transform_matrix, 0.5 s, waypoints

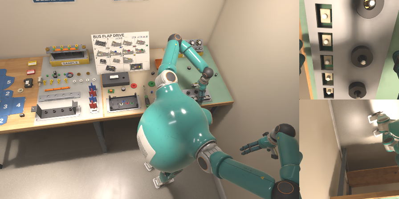R 290 -301 245, 0 0 -100, -93 36 0, 126, tips 0 -75 146, 12 74 147, -12 74 147. L 336 232 41, -1 1 -100, 27 96 1, 125, tips 0 71 147, 12 -71 148, -12 -71 148. Base. Camera -441 -333 1217, 30 46 -83, 89 -44 8
right matrix: -0.362 -0.932 -0.002 0.290 -0.932 0.362 -0.003 -0.301 0.004 0.001 -1.000 0.245; gripper: 0.126; thumb: 0.000 -0.075 0.146; index: 0.012 0.074 0.147; middle: -0.012 0.074 0.147
left matrix: -0.964 0.266 -0.010 0.336 0.265 0.964 0.012 0.232 0.013 0.009 -1.000 0.041; gripper: 0.125; thumb: 0.000 0.071 0.147; index: 0.012 -0.071 0.148; middle: -0.012 -0.071 0.148
base: 0.000 0.000 0.000

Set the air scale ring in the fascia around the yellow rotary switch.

left matrix: -0.967 0.254 -0.007 0.336 0.254 0.967 0.012 0.232 0.010 0.010 -1.000 0.050; gripper: 0.126; thumb: 0.000 0.075 0.146; index: 0.012 -0.073 0.147; middle: -0.012 -0.073 0.147
base: 0.000 0.000 0.001
